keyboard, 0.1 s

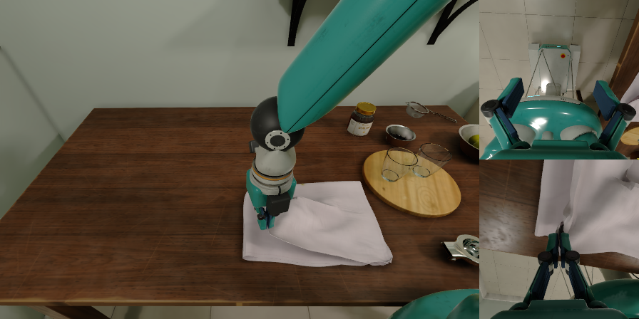R 47 417 258, 0 100 0, 97 0 26, 2. L -81 275 -98, 0 100 0, 1 0 100, 96. Camera 506, -1 69 72, 100 1 0

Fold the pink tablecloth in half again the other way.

R> a3 f7 s5 e1 z3
